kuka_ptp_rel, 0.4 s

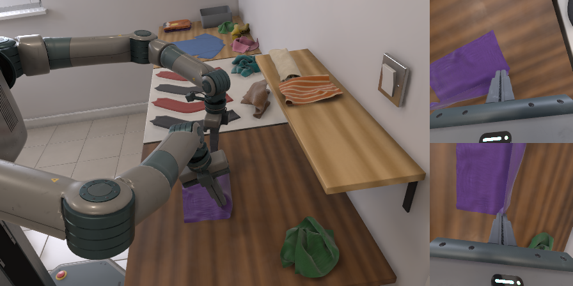R joints 81 28 -99 99 -113 68 -15, 654 -78 831, 24 12 -96, 97 0 24, 2. L joints 80 27 -93 79 -93 87 -144, 658 168 830, -13 4 -99, 29 96 0, 2. Torso joints 708. Base. Camera 643 -810 1528, 2 83 -56, 99 -10 -11

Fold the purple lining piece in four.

R: PTP_REL {A1 -2.08, A2 1.18, A3 -1.84, A4 7.89, A5 -11.43, A6 1.18, A7 9.26}
R: GRIP(0.3)
L: PTP_REL {A1 -0.56, A2 1.83, A3 -1.52, A4 4.70, A5 -0.38, A6 -1.37, A7 2.02}
L: GRIP(5.0)
